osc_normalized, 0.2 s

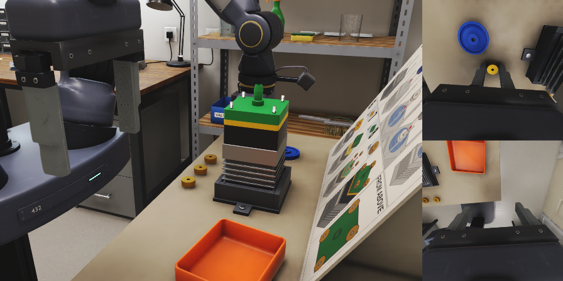R 452 -193 176, 0 0 -100, 10 -99 0, 96. L 463 202 15, 0 0 -100, 10 -100 0, 28. Camera 691 -430 301, -42 83 -37, 89 46 0

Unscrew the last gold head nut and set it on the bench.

[0.000, 0.000, 0.000, 0.000, 0.000, 0.000, -0.75, 0.000, -0.002, -0.002, 0.000, 0.000, 0.000, 0.33]
